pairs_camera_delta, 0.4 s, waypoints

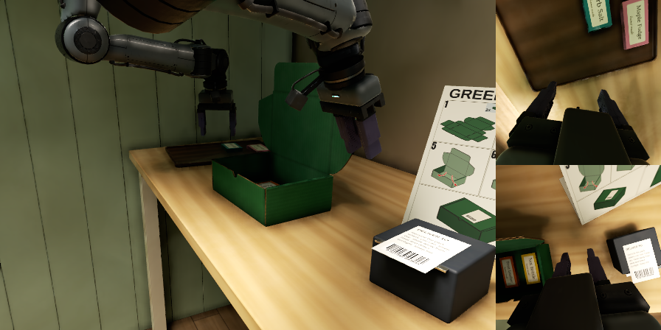R 196 -32 646, 36 82 44, 49 24 -84, 34. L -90 -104 1154, 2 90 44, 99 3 -11, 81. Base. Camera 322, 0 -96 -28

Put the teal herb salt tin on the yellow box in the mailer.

R: position x=+0 y=+0 z=+0 | L: position x=+29 y=-15 z=+160 rotation rx=-0.2 ry=-24.4 rz=-6.7
